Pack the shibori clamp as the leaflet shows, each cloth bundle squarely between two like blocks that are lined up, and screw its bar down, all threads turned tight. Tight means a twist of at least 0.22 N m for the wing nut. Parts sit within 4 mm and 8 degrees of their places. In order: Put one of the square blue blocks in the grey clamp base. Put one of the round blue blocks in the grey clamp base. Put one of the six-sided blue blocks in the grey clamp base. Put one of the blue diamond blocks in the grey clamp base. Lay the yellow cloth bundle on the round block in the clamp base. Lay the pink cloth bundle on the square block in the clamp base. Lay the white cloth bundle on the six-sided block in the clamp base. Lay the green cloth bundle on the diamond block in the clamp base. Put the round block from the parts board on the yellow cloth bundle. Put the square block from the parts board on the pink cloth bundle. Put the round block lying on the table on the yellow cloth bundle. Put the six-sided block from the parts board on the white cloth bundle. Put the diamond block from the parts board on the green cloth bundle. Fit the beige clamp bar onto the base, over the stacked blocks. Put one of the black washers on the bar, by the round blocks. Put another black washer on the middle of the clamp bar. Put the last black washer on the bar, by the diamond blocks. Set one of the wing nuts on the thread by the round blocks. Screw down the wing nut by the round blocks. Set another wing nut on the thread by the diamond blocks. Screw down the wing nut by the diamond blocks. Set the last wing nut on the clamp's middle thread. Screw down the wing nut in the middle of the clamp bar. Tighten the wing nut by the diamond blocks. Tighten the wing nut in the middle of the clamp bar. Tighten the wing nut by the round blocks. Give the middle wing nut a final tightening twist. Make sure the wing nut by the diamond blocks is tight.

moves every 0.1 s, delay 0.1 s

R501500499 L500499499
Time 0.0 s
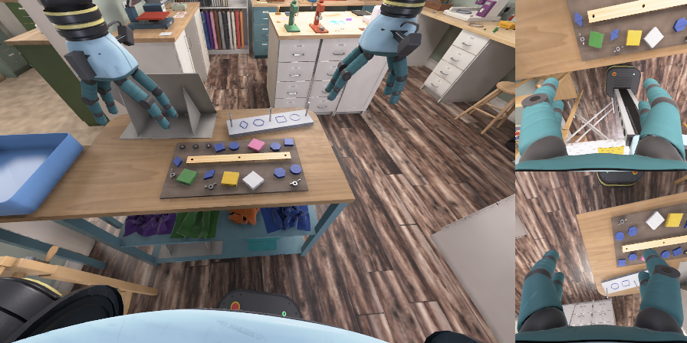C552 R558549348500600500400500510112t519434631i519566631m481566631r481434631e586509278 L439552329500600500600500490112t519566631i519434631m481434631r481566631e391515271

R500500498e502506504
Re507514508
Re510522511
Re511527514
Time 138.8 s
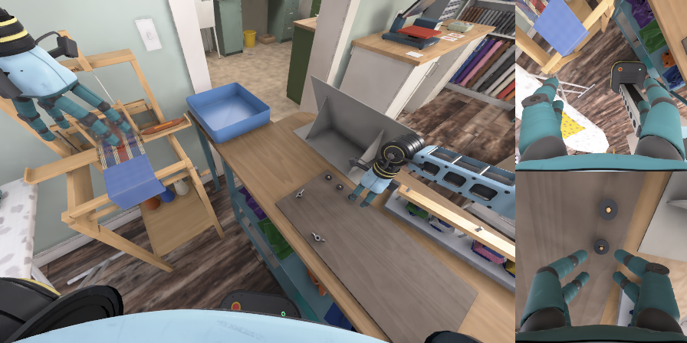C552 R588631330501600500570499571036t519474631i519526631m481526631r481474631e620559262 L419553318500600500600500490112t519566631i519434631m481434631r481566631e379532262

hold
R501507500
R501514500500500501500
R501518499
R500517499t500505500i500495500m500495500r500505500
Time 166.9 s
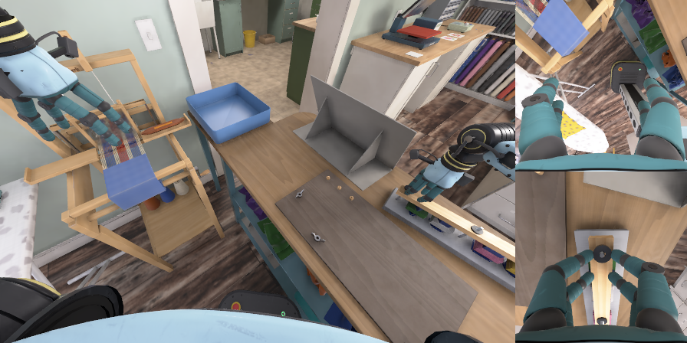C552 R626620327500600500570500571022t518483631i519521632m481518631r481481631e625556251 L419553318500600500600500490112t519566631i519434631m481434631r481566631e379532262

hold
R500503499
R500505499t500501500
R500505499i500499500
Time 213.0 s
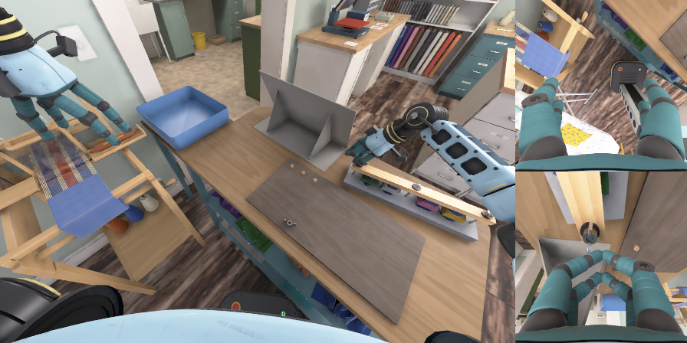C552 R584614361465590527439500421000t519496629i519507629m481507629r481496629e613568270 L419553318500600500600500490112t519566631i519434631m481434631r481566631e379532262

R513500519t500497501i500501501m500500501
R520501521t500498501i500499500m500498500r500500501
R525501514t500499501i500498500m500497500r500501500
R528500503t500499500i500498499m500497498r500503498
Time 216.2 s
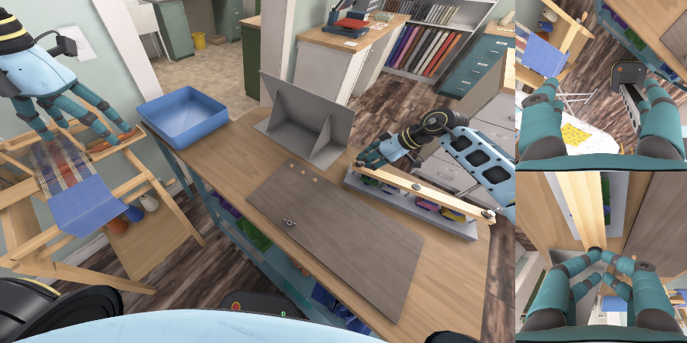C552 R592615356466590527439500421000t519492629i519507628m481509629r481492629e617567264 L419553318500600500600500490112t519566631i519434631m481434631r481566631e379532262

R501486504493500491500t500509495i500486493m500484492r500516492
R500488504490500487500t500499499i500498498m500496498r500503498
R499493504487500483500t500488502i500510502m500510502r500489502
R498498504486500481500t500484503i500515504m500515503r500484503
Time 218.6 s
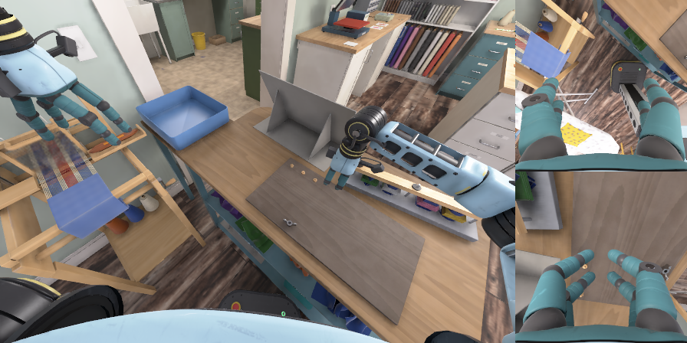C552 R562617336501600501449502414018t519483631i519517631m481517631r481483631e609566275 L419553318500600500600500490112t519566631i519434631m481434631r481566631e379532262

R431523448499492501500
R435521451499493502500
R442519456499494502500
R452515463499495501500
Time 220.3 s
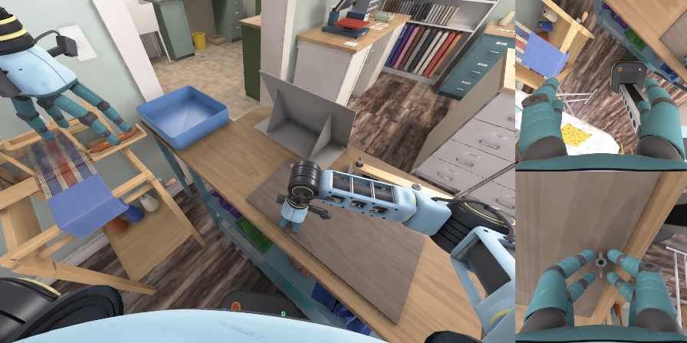C552 R526635308500600500461500408014t519485631i519515631m481515631r481485631e597579281 L419553318500600500600500490112t519566631i519434631m481434631r481566631e379532262

Rt500505500i500495500m500495500r500506500
Rt500505500i500495500m500495500r500506500
Rt500505500i500495500m500495500r500506500
Rt500505500i500495500m500495500r500503500
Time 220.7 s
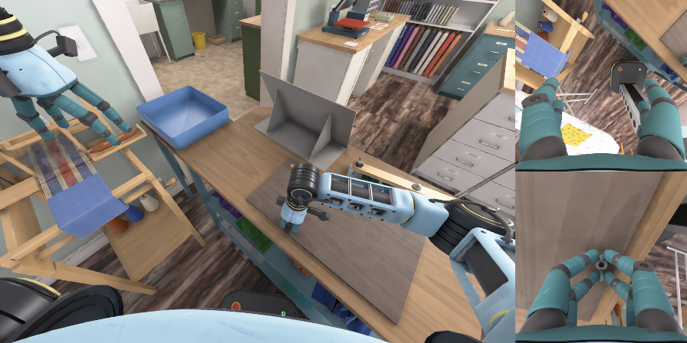C552 R526637308500600500461500408002t519491631i519510631m481510631r481492632e597580280 L419553318500600500600500490112t519566631i519434631m481434631r481566631e380532262

Rt500505498i500493497m500493497r500508496
Rt500513492i500479488m500479488r500522487
R502495499500499500500t500521486i500468477m500468478r500533477
R505484500t500523485i500466475m500466475r500535474
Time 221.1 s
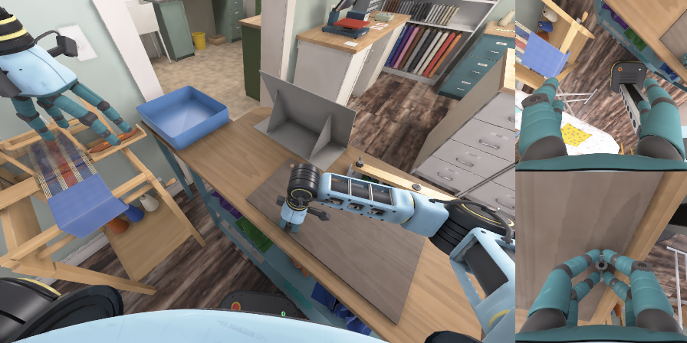C552 R526637308500600500461500408000t519493631i519508631m481508631r481493631e597580280 L419553318500600500600500490112t519566631i519434631m481434631r481566631e380532262

R515477502500498500500
R531476506501497500500t500521487r500534475
R548479510500495500500
R563482514500493500500
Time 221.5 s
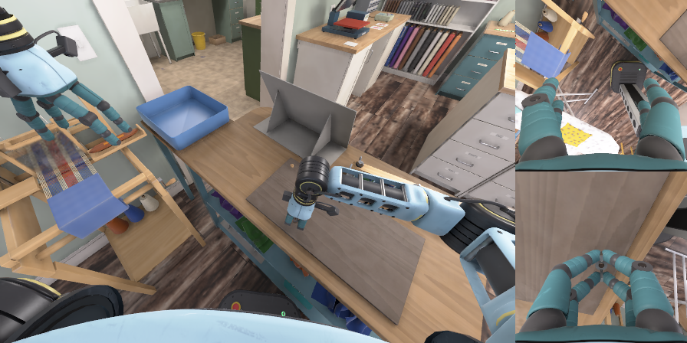C552 R532630310500600500463500407000t519494630i519507631m481507631r481494631e601577279 L419553318500600500600500490112t519566631i519434631m481434631r481566631e380532262

R573483517500491500500
R577484518500489500500
R579484518500488500500
R580484518500488499500
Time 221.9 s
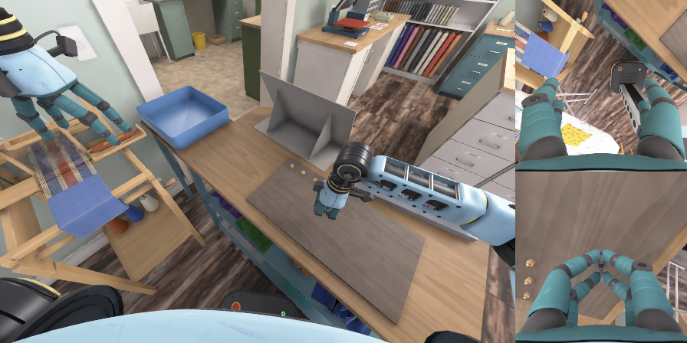C552 R554625315499600500473500404000t519494630i519507631m481507631r481494631e613570269 L419553318500600500600500490112t519566631i519434631m481434631r481566631e379532262

R580484518500487499500
R580484518500487499500
R580484518500487499500
R579484518500487499500
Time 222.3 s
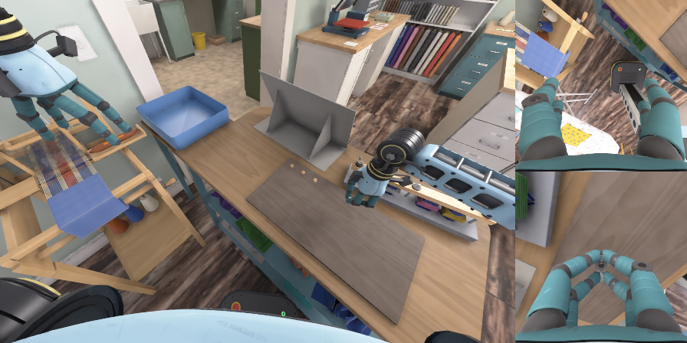C552 R579620322499600500487500401000t519494630i519507631m481507631r481494631e621564259 L419553318500600500600500490112t519566631i519434631m481434631r481566631e379532262

R579483517500488499500
R578484517501488499500
R574485516501490499500e502490499
R567486515501491499500
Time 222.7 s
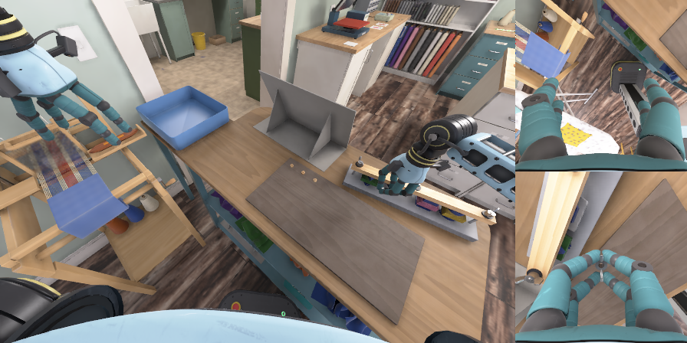C552 R604615328499600500500500400000t519494630i519507631m481507631r481494631e624560254 L419553318500600500600500490112t519566631i519434631m481434631r481566631e379532262

R557488513500493499500
R546490510500495499500
R533493507500496499500
hold
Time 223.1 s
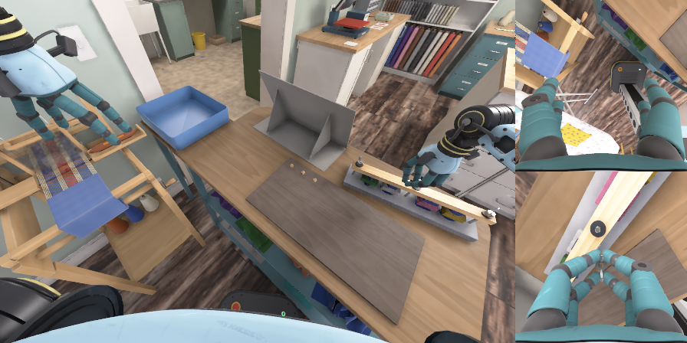C552 R622611332499600500508500400000t519494630i519507631m481507631r481494631e623558255 L419553318500600500600500490112t519566631i519434631m481434631r481566631e379532262

hold
R502499500501500499500
hold
hold
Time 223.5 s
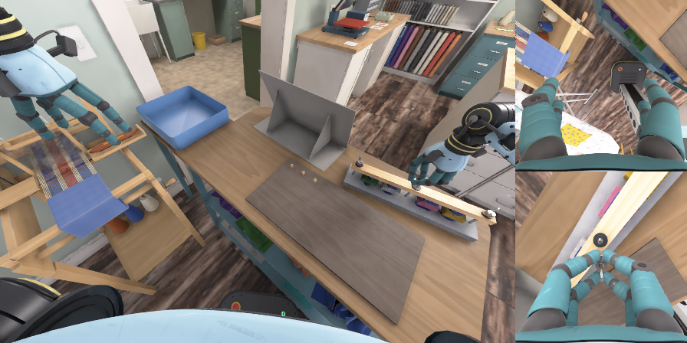C552 R625611333499600500509500400000t519494630i519507631m481507631r481494631e623558257 L419552318500600500600500490112t519566631i519434631m481434631r481566631e379532262

R512502501
R522505502500500499500
R522507502
R514508501
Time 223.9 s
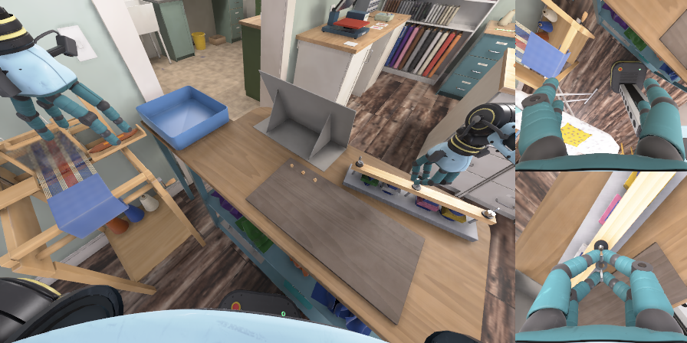C552 R629612334500600500509500400000t519494630i519507631m481507631r481494631e623558257 L419553318500600500600500490112t519566631i519434631m481434631r481566631e379532262

R506508500
R502508499
R500507499
R500506499
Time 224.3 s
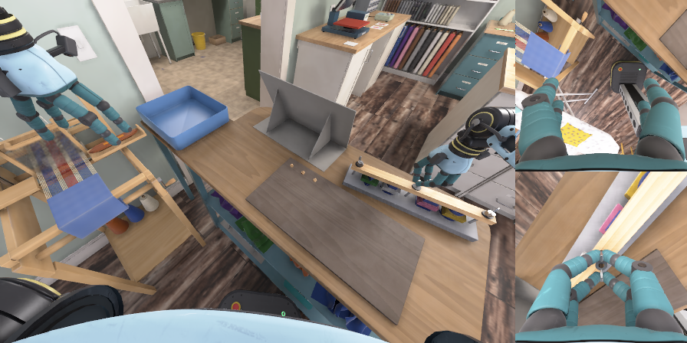C552 R632615334500600500509500400000t519494630i519507631m481507631r481494631e622559258 L419553318500600500600500490112t519566631i519434631m481434631r481566631e379532262

R500507499
R500507499
hold
Rt500520488m500467475
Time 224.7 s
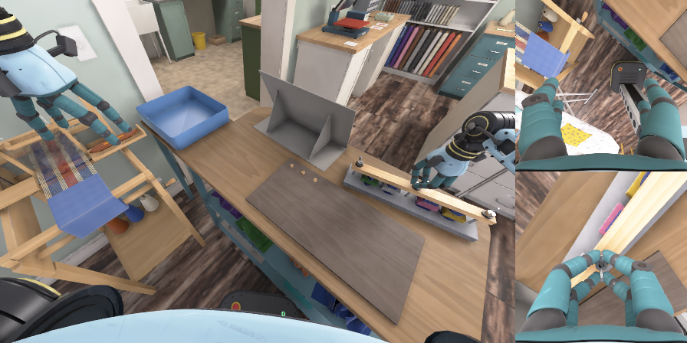C552 R632617334500600500509500400000t519494630i519507631m481507631r481494631e622559258 L419553318500600500600500490112t519566631i519434631m481434631r481566631e379532262

R500501499
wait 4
R500501499500523500500t500518490i500470479m500470479r500531478
R500501499500546500500t500517491i500472481m500472481r500529480
R500501499501565500500t500515492i500474483m500473483r500527482
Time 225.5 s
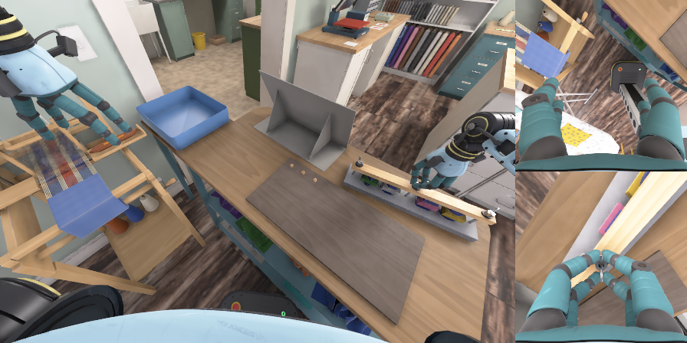C552 R632617334500600500505500400000t519493630i519507631m481507630r481494631e622559258 L419553318500600500600500490112t519566631i519434631m481434631r481566631e379532262

R500501499500569500500t500511494i500480488m500480488r500521488
R500501499500553500500t500504499i500493497m500493497r500507497
R500499499500531500500t500499500i500501500m500501500r500499500
R500493499501513501500t500498500i500503500m500503500r500497500
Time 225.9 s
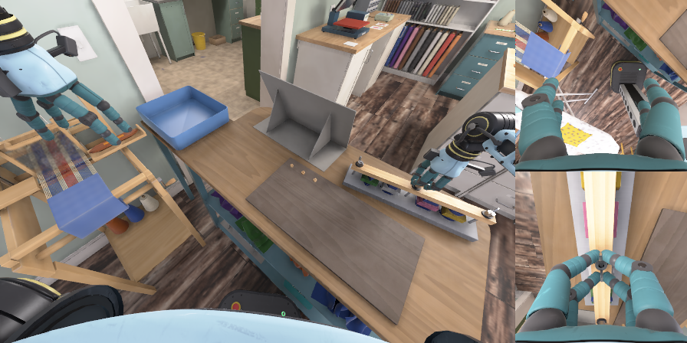C552 R632617334500600500447500415000t519493630i519507630m481508631r481494631e622560258 L419553318500600500600500490112t519566631i519434631m481434631r481566631e379531262

R500487499503505503500t500496500i500505500m500504500r500495500
R501481501507502507500t500494500i500507500m500505500r500492500
R502479504510500511500t500503500i500496500m500501500r500504500
R503483510513500514500t500504500i500496500r500505500
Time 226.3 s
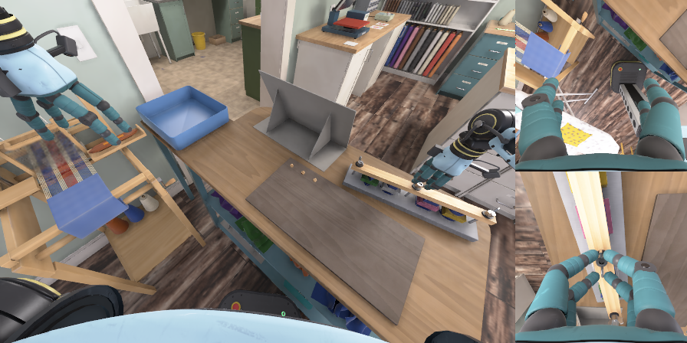C552 R632614334497600503432500426008t519488631i519512631m481513631r481489631e623559257 L419552318500600500600500490112t519566631i519434631m481434631r481566631e379531262

R505489516515500516500t500504500m500500501r500505500
R506495517516500517500t500504500i500495500m500501500r500505500
R506500516515500516500t500504500
R504505510513500513500t500501500i500499500m500498499r500501499
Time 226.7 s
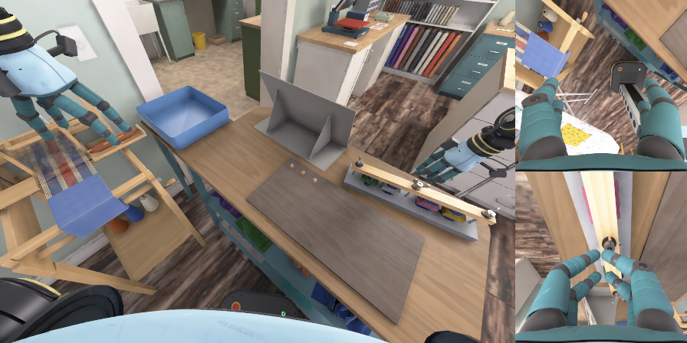C552 R633610339481597517432500426000t519492631i519508631m481513631r481493631e623559256 L419552318500600500600500490112t519566631i519434631m481434631r481566631e379532262

R502508504510500510500t500506498i500491496m500487496r500510496
R501509499t500503499i500495498m500492498r500505498
R501508495504500503500t500503499i500495498m500494499
R503505488i500495498
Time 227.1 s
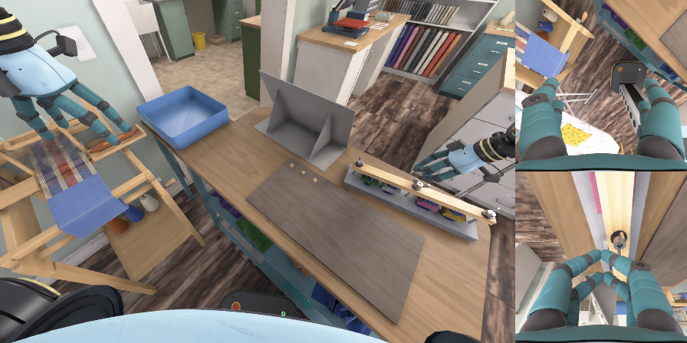C552 R634612342468591528433500426000t519494631i519506631m481509630r481497630e623561255 L419552318500600500600500490112t519566631i519434631m481434631r481566631e379532262

R505502480
R501500473r500504498
R494499469m500495498
R482500471t500504498
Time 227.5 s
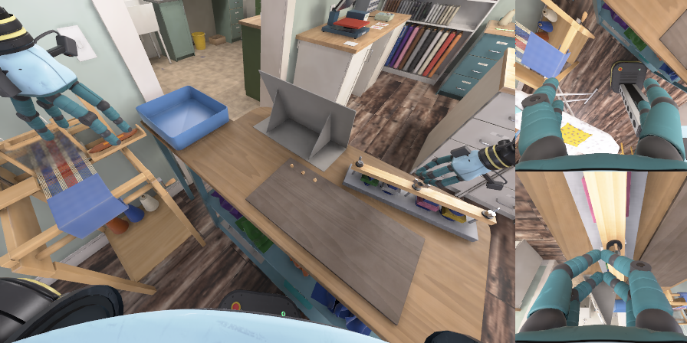C552 R635613338468590530432501426000t519493631i519505631m481509631r481496631e625560249 L419553318500600500600500490112t519566631i519434631m481434631r481566631e379532262

R473500478t500503498
R468500490i500497498
R468499503m500496498
R475500516
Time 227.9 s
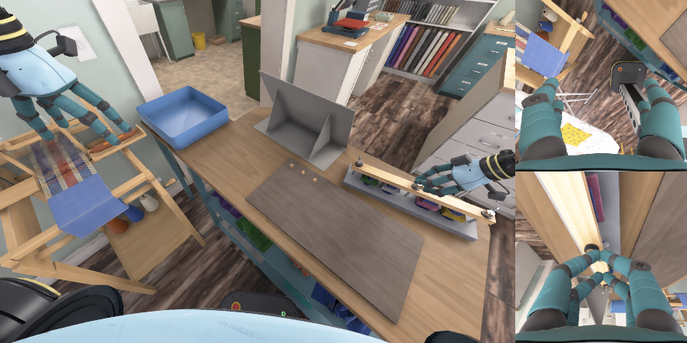C551 R628614331468590530432501426000t519493631i519506631m481509631r481496631e627557240 L419552318500600500600500490112t519566631i519434631m481434631r481566631e379531262

R485500525t499508496i500489494m500488494r500512494
R498499530t499507497i500489495m500488495r500511495
R510499531t500501500i500497499m500496499r500503499
R521500527m500497499
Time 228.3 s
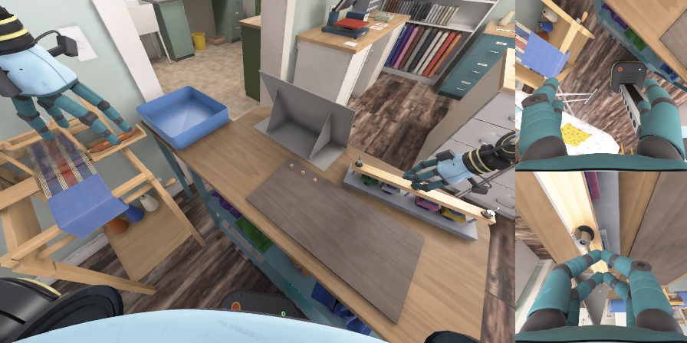C551 R623614337468590530433500426000t519495630i519506630m481509630r481497630e626559245 L419552318500600500600500490112t519566631i519434631m481434631r481566631e379531262

R528501519
R531501506r500503498
R529500493t500501499
R522499481i500496498
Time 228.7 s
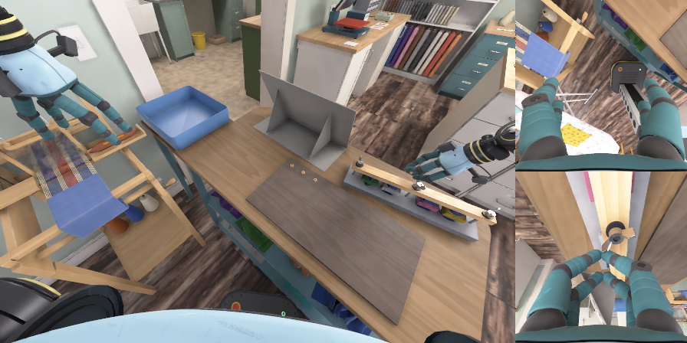C552 R629614343467590529433499426000t519494631i519507631m481509631r481496631e623562255 L419553318500600500600500490112t519566631i519434631m481434631r481566631e379531262

R513499472
R502500468
R490501467
R478501472
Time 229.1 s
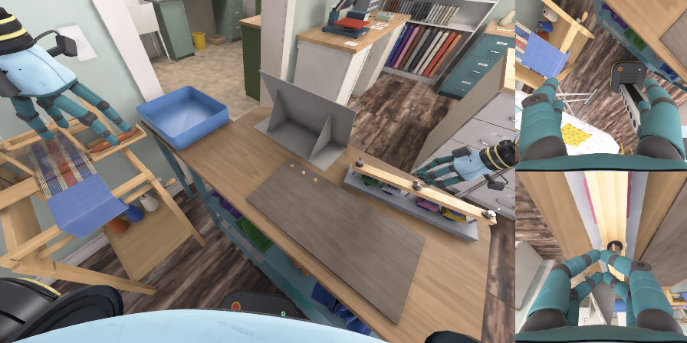C552 R636613337468590530432501426000t519493630i519505630m481509631r481496630e625561249 L419553318500600500600500490112t519566631i519434631m481434631r481566631e379532262

R470500479
R467500492
R469499504
R476500515
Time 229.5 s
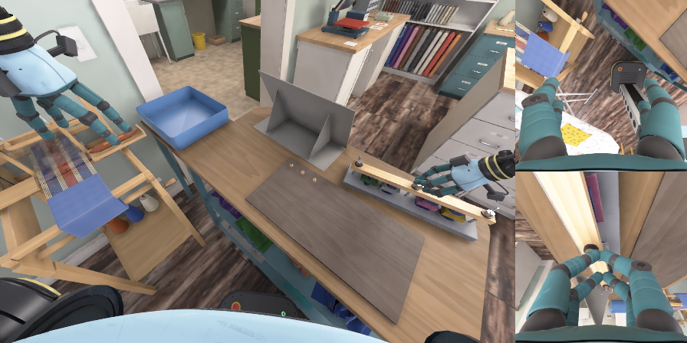C551 R628614331468590530432501427000t519492630i519506630m481509631r481496630e627557240 L419552318500600500600500490112t519566631i519434631m481434631r481566631e379531262

R484499522t499508497i500490495m500489495r500511495e496506522
R495499522t499512493i500482489m500481489r500519488e495506524
R502499518t499513493i500479487m500479487r500521487e495505520
R505500509t500506497i500488493m500488493r500512493
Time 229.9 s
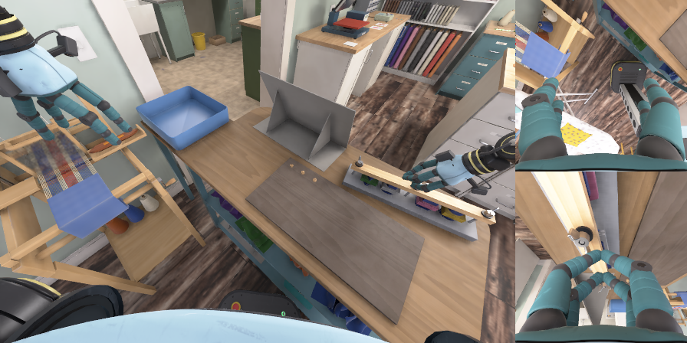C551 R622614336468590530432500426000t519495629i519506630m481508630r481497630e627559244 L419553318500600500600500490112t519566631i519434631m481434631r481566631e379531262

R503500501t500499501i500498499m500498499r500501499
Rt500498501i500499499m500500499r500500499
R501500497t500498500i500499499r500500499
Rt500501499i500495497m500495498r500505497
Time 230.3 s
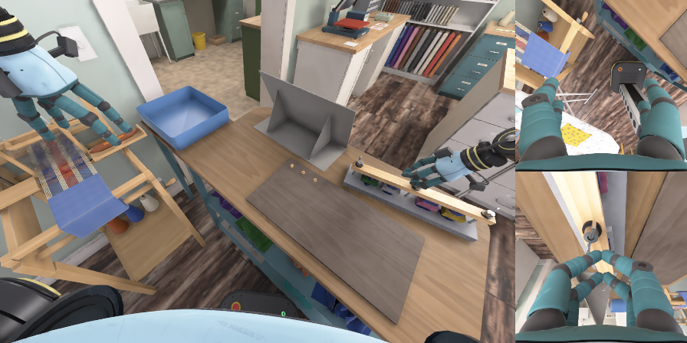C552 R624614338468590530433500426000t518494630i519507630m481509630r481496630e626560247 L419553318500600500600500490112t519566631i519434631m481434631r481566631e379532262

Rt500507496i500486492m500486493r500513492
Rt500511494i500480488m500480489r500519488
Rt500508495i500484491m500485491r500515491
R503500503t500494502i500505502m500504502r500495502
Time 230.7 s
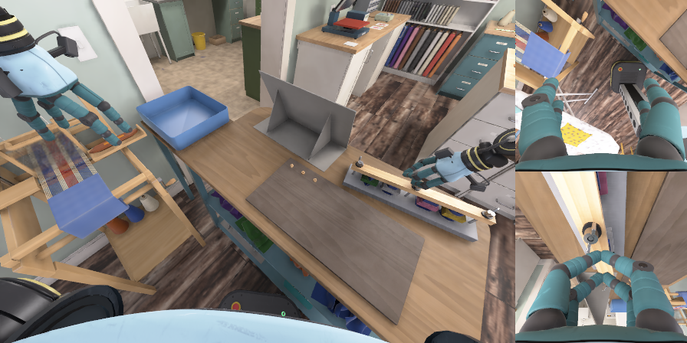C552 R624614338468590530433500426000t518495628i519506629m481508629r481497628e626559246 L419553318500600500600500490112t519566631i519434631m481434631r481566631e379532262

R508500512t500493503i500506503
R515500518t500493503m500504502r500495502
R522501520t500495502i500502501m500501501
R526501512t500498501i500499500r500500501
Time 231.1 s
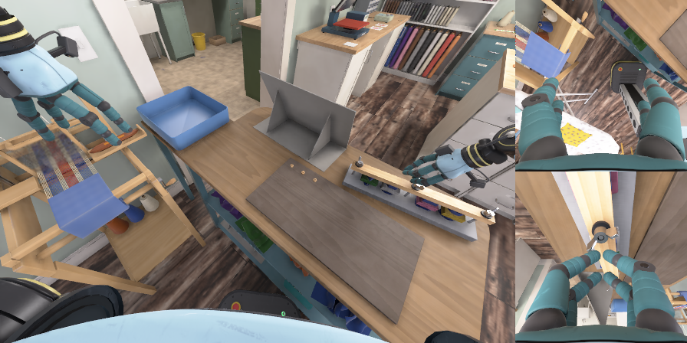C551 R627614342467590530433500426004t518491630i519511631m481511631r481493630e625561250 L419553318500600500600500490112t519566631i519434631m481434631r481566631e379532262

R527500500i500498500m500498501
R522499487t500500499i500497498m500498498r500501498
R517499477t500506497i500486493m500488494r500511494
R508500471t500512494i500476487m500480489r500519489
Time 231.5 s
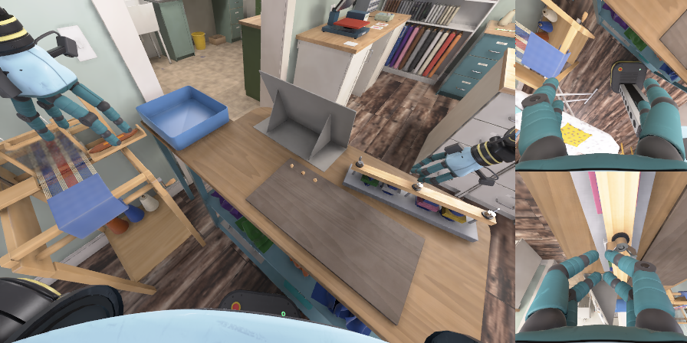C552 R634614342467590530433500426006t518490630i519512632m481510630r481493630e623562255 L419553318500600500600500490112t519566631i519434631m481434631r481566631e379532261

R499500468t500513494i500476487m500480489r500519489
R487501470t500508496i500488493m500486492r500514492
R477500475t500501500i500498499m500496498r500504498
R471500484t500497501i500504501m500502500r500498500
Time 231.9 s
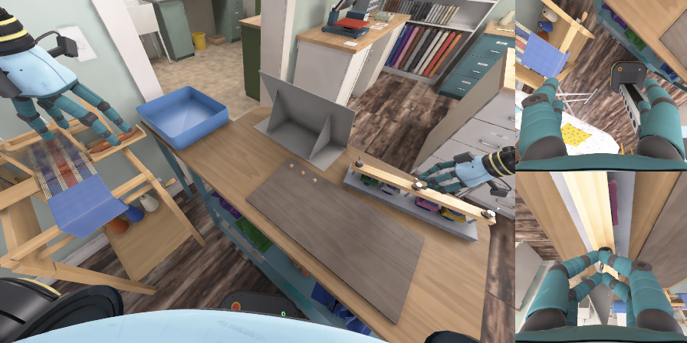C552 R633614333468590530432501426000t518492629i519503628m481507629r481496629e626559245 L419553318500600500600500490112t519566631i519434631m481434631r481566631e379532262

R468499494i500504502
R471499505m500501500r500499500
R477499515t500503499i500498499m500496498r500504498
R486499523t500510496i500488494m500487494r500513494
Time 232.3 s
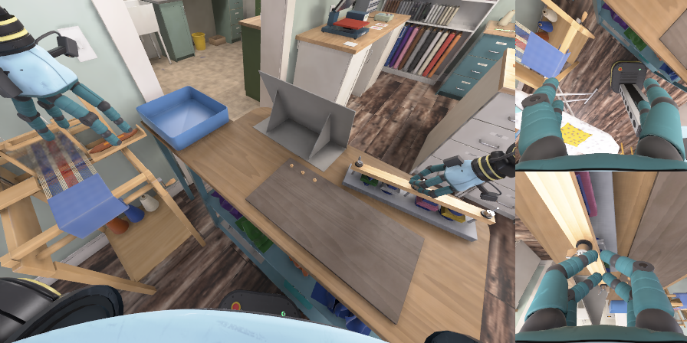C551 R626614331468590530432501427002t518489630i519506629m481509629r481494629e627557240 L419553318500600500600500490112t519566631i519434631m481434631r481566631e379532262

R496499529t500513494i500481489m500481490r500519489
R507500530500500500500t500510495i500483490r500517490
R517500527t500503499i500491496m500491496r500508496
R524501520t500496502i500501501m500501501r500498501
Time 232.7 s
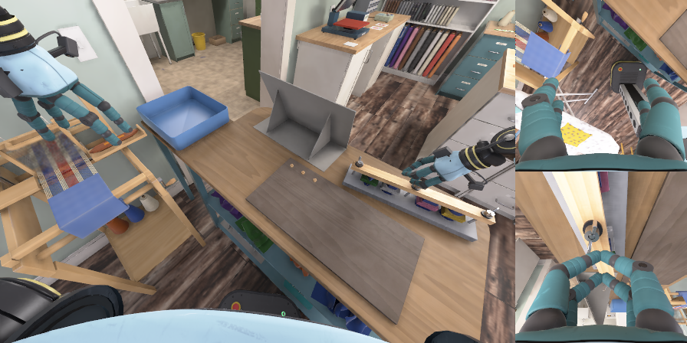C551 R624614340467590530433500426000t519494628i519505628m481507628r481496628e626560248 L419553318500600500600500490112t519566631i519434631m481434631r481566631e379532262

R528501510t500495502i500503501m500503501r500497501
R528500499t500496501
R525499488t500501499i500496498m500498498r500503498
R518499479t500508497i500486493m500488494r500512494
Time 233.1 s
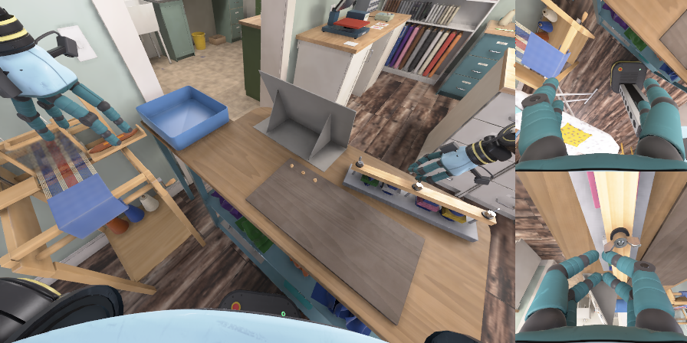C552 R632615343467590529433499426003t519489630i519509630m481509629r481493629e623562255 L419553318500600500600500490112t519566631i519434631m481434631r481566631e379532261

R510500472t500513494i500479489m500481490r500519490
R500501469
R489501469t500505498i500493496m500491496r500508496
R478501474t500498501i500503502m500501501r500498501
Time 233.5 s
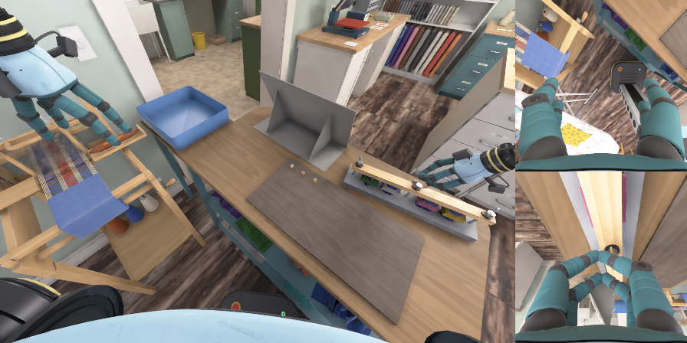C552 R635614336468590530432501427000t519492629i519503627m481507628r481496628e625561249 L419553318500600500600500490112t519566631i519434631m481434631r481566631e379532262

R471500480t500497501i500505502m500503501r500497501
R468500491
R470499502m500501500
R476499513t500506498i500493497m500492497r500508497
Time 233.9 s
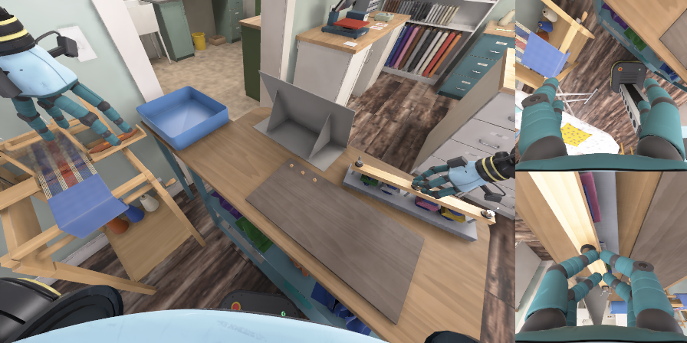C551 R627615330469590530432501427002t519488630i519507629m481510629r481493629e627557240 L419553318500600500600500490112t519566631i519434631m481434631r481566631e379532262

R483499521t500513494i500484491m500483491r500517491
R492499522t500513494i500482490m500481490r500518490
R500500519t500507497i500487493m500486493r500513493
R504500512t499500500i500497498m500496498r500503498
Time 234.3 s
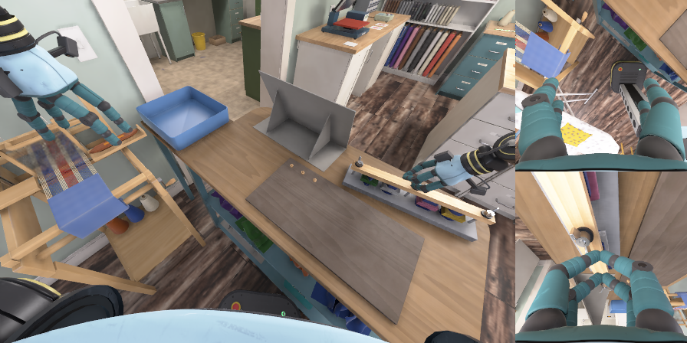C552 R623615336468590529432500426000t519494628i519504628m481507628r481496628e627559244 L419553318500600500600500490112t519566631i519434631m481434631r481566631e379532262

R504500504t500496502i500503501m500503501r500497501
R502497499499500498500t500495502i500503501
R500490496497500496500t500498501i500498499m500498499r500502499
R502487495493500492500t500498500i500499499m500498499r500502499
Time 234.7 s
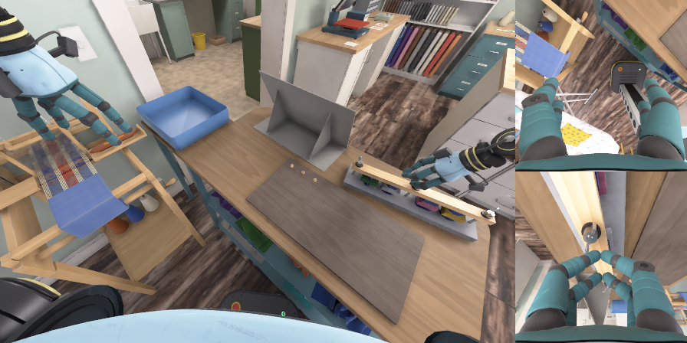C552 R624614338468590529432500426000t519492629i519507629m481509629r481494629e626561247 L419553318500600500600500490112t519566631i519434631m481434631r481566631e379532262

R507488495489500488500t500496501i500504501m500502501r500496501
R512493494486500485500t500492502i500511503m500509502r500489502
R517498494484500483500t500492502i500512503m500510502r500487502
R519501494483500482500r500491502
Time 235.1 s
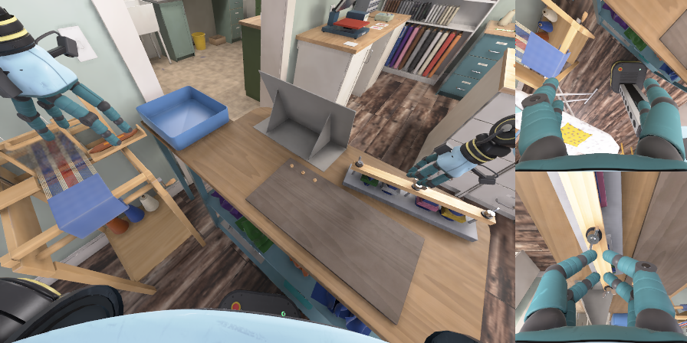C552 R626611336480596518432500426010t519485631i519512630m481513630r481489630e625560249 L419553318500600500600500490112t519566631i519434631m481434631r481566631e379532262

R516503495484500483500m500504501
R511502496487500486500i500501500
R506501498
R502500498496500495500m500499500
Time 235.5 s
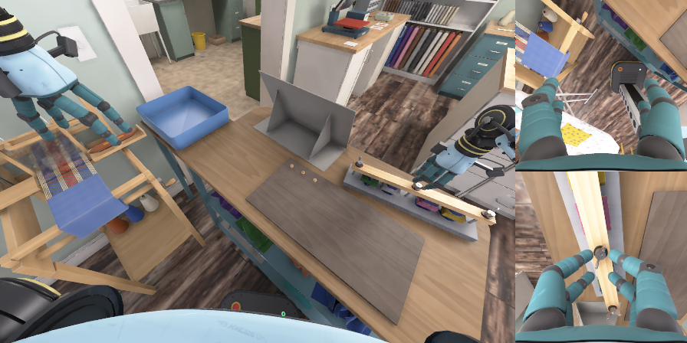C552 R631612334497600502433500426020t519482631i519518631m481518631r481482631e623560256 L419553318500600500600500490112t519566631i519434631m481434631r481566631e379532262

Rt500501500m500499500
Rr500501500
R500500499
hold
hold
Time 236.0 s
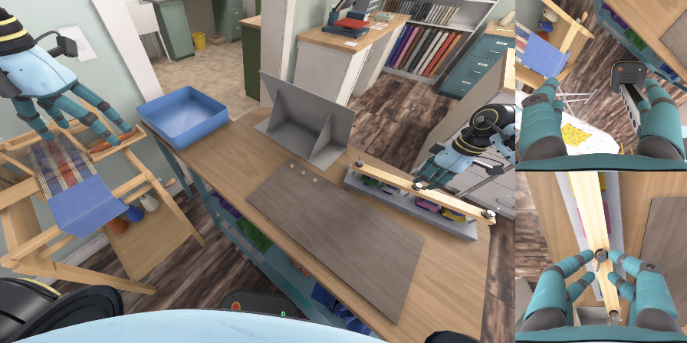C552 R632613334500600500432500426019t519483631i519518631m481518631r481483631e622560258 L419553318500600500600500490112t519566631i519434631m481434631r481566631e379532262

R499499499500478500500
R499499499500456500500
R499499499500438500500
R500500499500431500500
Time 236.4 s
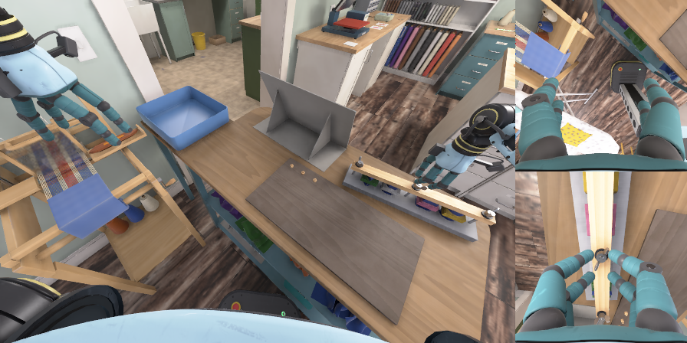C552 R632612334500600500454500411019t519483631i519518631m481517631r481483631e622560258 L419553318500600500600500490112t519566631i519434631m481434631r481566631e379532262

R500500499500428500500
R500499499500427500500
R500499499500427500500
R500499499500427500500
